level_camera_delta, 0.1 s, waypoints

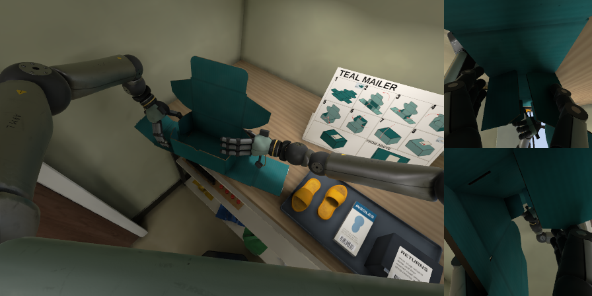R 41 554 443, -89 16 43, -45 -36 -82, 114, tips 0 -64 147, 23 75 146, 0 67 148, -23 68 148. L -196 604 508, 49 83 -25, 56 -9 83, 115, tips 0 68 145, 23 -65 147, 0 -65 146, -23 -65 147. Base. Head 6 54. Camera 1481, 0 82 58, 100 0 0

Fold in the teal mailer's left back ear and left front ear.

R499510497502501499504t500497499i500495502m500501499r500500500 L500501500500500500499t500500500i500500500m500500500r500500500 B500500500 E499500
